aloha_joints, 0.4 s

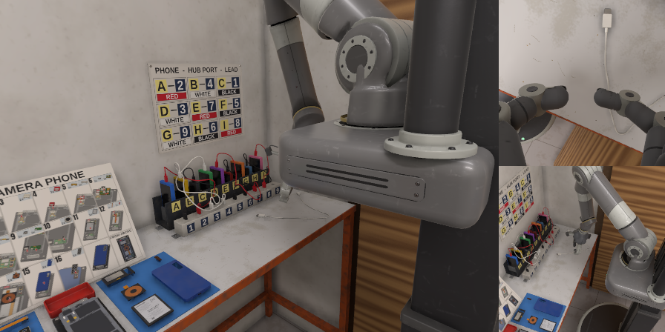R joints 14 47 -25 129 -69 -33 122, 433 -223 890, 26 5 -96, 43 -90 7, 27, tips 0 -27 158, 30 125 157, 0 24 160, -30 123 159. Torso joints 904. Base. Camera -153 535 1267, 68 -68 -27, -72 -70 -4
[0.246, 0.829, -0.436, 2.258, -1.201, -0.579, 2.124, 0.18, 0.000, -0.027, 0.158, 0.030, 0.125, 0.157, 0.000, 0.024, 0.160, -0.030, 0.123, 0.159, 0.904, 0.000, 0.000, 0.000]

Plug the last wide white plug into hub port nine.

[0.244, 0.827, -0.439, 2.259, -1.193, -0.584, 2.196, 0.18, 0.000, -0.026, 0.157, 0.030, 0.124, 0.157, 0.000, 0.024, 0.160, -0.030, 0.126, 0.156, 0.904, 0.000, 0.000, 0.000]
